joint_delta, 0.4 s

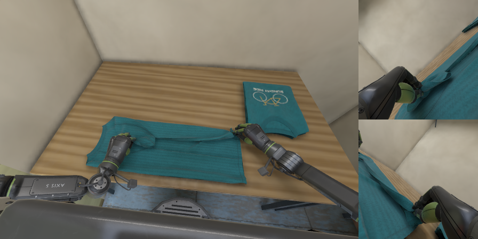R joints 10 59 -47 95 -159 -18 -152, 462 -220 39, 52 43 -74, 57 48 67, 0, tips 14 42 124, 22 50 125, 3 50 126, -12 47 122, -28 49 110. L joints 21 66 -88 121 -64 -66 115, 375 244 43, 67 0 -74, -73 15 -66, 0, tips 15 -41 125, 22 -54 127, 2 -49 125, -13 -47 121, -27 -49 109. Torso joints 470. Base. Head 6 54. Camera 94 7 629, 58 6 -81, 10 -100 0

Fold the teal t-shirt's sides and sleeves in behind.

R500500500500500499500534t501475501i500523501m501521501r499531501l499527500 L500500500500500500500535t500523500i500480499m502477500r499472501l499475500 B500500500
